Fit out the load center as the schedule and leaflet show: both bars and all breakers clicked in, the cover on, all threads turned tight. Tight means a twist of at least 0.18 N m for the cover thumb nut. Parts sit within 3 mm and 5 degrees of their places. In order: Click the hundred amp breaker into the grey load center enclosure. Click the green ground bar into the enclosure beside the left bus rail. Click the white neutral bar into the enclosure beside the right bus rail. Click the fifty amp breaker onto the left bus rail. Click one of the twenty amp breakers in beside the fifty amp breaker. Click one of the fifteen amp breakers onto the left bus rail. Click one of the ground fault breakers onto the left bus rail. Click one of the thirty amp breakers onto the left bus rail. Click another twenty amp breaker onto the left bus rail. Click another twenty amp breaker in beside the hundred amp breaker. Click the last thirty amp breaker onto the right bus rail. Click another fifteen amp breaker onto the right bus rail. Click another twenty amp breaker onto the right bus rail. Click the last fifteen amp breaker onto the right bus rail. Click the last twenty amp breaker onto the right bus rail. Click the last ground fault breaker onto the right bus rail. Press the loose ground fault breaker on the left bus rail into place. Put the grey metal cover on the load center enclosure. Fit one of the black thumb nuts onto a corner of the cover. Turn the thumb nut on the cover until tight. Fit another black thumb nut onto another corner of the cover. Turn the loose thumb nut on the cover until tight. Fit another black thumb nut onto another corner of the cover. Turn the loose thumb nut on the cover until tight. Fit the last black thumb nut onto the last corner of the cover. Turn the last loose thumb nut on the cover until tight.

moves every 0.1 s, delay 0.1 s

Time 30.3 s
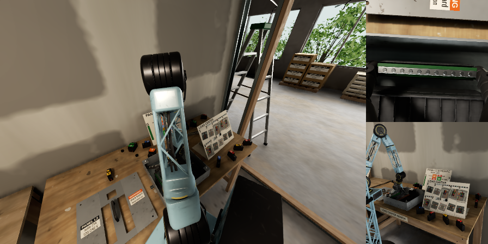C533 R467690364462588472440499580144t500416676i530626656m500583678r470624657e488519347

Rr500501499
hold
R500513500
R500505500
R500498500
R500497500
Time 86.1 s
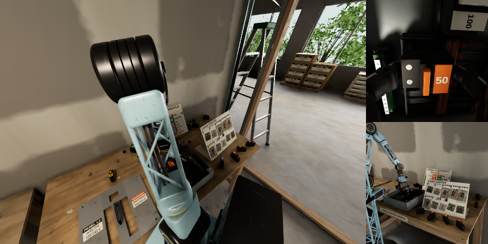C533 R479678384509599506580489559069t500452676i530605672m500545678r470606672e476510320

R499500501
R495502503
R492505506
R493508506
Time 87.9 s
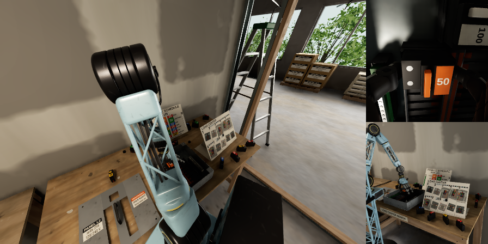C533 R476685387509599506580489559069t500454674i530605672m500546677r470606672e470514328

R500497500500500500500
R500497500
hold
hold
R499501500t500515498i500501499m500477496r500501499
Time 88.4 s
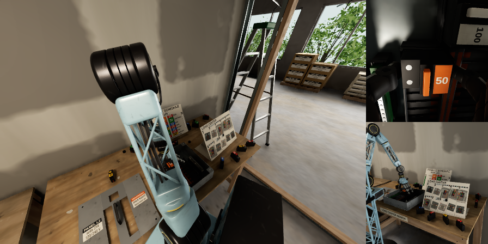C533 R477684387509599506580489559069t500452675i530605672m500545677r470606672e470514326

R499503500t500501500i500501500m500499500r500501500
R499502500t500499500i500501500m500501500
R500501500r500501499
R501498501t500499500m500499500
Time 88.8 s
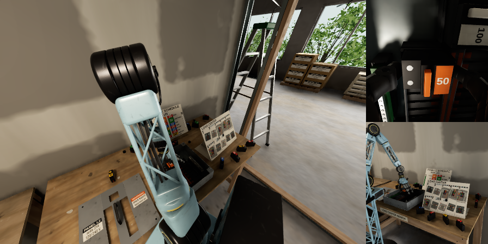C533 R476684387509599506580489559073t500451675i530605672m500548677r470605672e470514327

R501495501t500498500i500501499m500499500
R501490501t500495500i500503498m500503500r500501500
R501484500t500491500i500512492m500507500r500511493
R500473500t500487500i500510493m500510500r500513491
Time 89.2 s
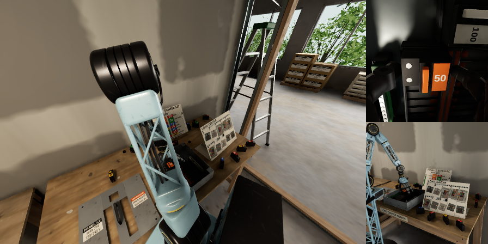C533 R477682387509599506580489559078t500448675i530604673m500549677r470607671e471513325

R503463500500502500500t500488501i500514489m500512501
R520460504500507500500i500509493r500509493
R540464509499513500500i500509493r500507494
R556475515499518500500t500499500r500506495
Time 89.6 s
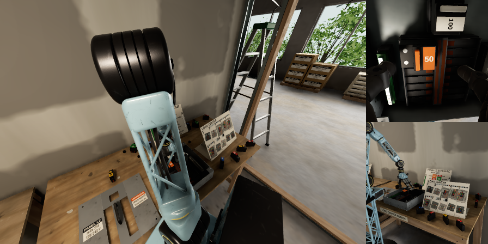C533 R482667388509599506584490554102t500436676i530614666m500561678r470620661e481508314

R563486517499521500500
R566496518499523499500i500505496
R567500519500525499500i500505496
R567503519500526499500i500505496e497508534
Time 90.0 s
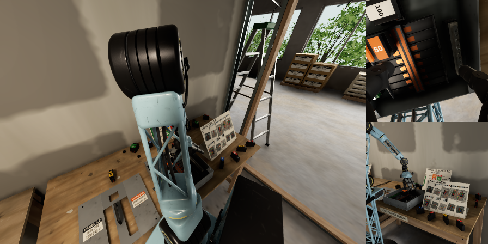C533 R507662395509600502596491526103t500436676i530619662m500562678r470624657e488507315

R567504518500527500500i500505495
R568505518500528500500
R568505518500528499500i500504496
R566503518501528499500
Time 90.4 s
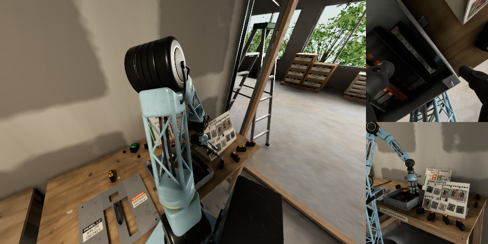C533 R534663402508600498599492488103t500436676i530620661m500562678r470625657e487511330

R566503518501528499500
R567504518501527500500
R566504518501527500500i500505496
R566504517501526500500
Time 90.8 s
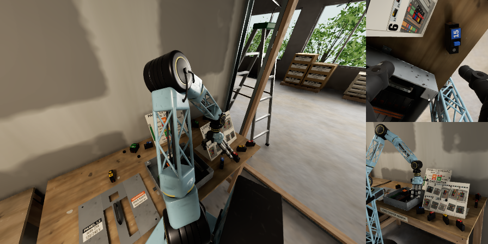C533 R561665409506600495587492451103t500436676i530621660m500562678r470625657e491520350

R566504518501525499500i500503497
R566506518501524499500
R565508517501523499500
R562516515501520500500
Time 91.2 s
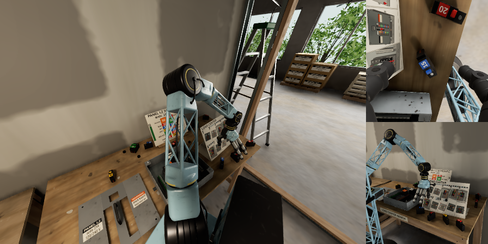C533 R588667417505600494564492423103t500436676i530625657m500562678r470625657e501532369

R556524513501517500500
R538529508501512499500
R519528503501508499500
R505518500
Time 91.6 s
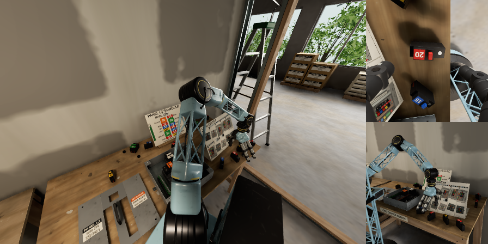C533 R608677421503600493545492411103t500436676i530625657m500562678r470625657e515547383

hold
hold
hold
hold
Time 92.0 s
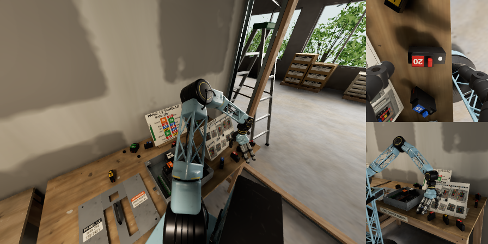C533 R609680421503600494544493410103t500436676i530625657m500562678r470625657e517550385

hold
R500511500t500504500m500498500
R501522499t500505500m500496500
R501529499
